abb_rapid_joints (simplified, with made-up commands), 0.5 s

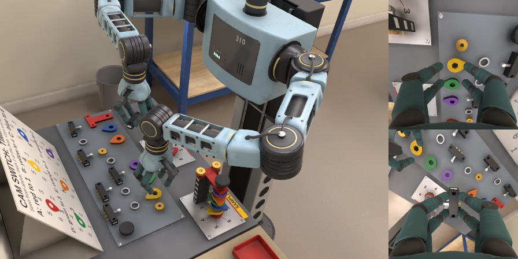R joints 92 31 -89 110 -89 91 -46, 412 -58 163, 2 0 -100, 57 -82 1, 13, tips 19 -13 131, 19 16 131, -19 15 131, -19 -15 131. L joints 82 36 -96 104 -98 81 66, 441 106 57, -1 0 -100, 100 -6 -1, 36, tips 19 26 131, 19 -26 132, -19 -25 131, -19 26 132. Torso joints 728. Camera 853 699 887, -50 -56 -65, -79 60 9
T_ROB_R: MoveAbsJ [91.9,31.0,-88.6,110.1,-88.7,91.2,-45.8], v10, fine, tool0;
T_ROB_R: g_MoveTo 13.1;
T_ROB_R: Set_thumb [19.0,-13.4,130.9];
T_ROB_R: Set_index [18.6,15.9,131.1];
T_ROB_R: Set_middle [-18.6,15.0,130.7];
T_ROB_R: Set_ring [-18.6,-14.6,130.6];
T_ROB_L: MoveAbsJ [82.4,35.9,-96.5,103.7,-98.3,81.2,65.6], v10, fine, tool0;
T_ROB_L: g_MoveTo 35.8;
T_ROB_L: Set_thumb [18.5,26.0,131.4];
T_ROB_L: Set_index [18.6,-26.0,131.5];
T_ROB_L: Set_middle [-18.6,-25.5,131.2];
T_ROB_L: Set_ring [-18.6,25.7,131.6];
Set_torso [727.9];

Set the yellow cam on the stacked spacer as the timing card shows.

T_ROB_R: MoveAbsJ [93.9,35.1,-87.4,130.8,-84.4,91.6,9.6], v200, fine, tool0;
T_ROB_R: g_MoveTo 0.0;
T_ROB_R: Set_thumb [19.0,-6.8,128.5];
T_ROB_R: Set_index [18.6,6.0,127.4];
T_ROB_R: Set_middle [-18.6,5.4,127.2];
T_ROB_R: Set_ring [-18.6,-5.2,127.0];
T_ROB_L: MoveAbsJ [81.6,35.9,-96.8,103.2,-99.4,80.2,68.2], v10, fine, tool0;
T_ROB_L: g_MoveTo 35.3;
T_ROB_L: Set_index [18.6,-26.1,131.5];
T_ROB_L: Set_middle [-18.6,-25.3,131.5];
Set_torso [730.2];
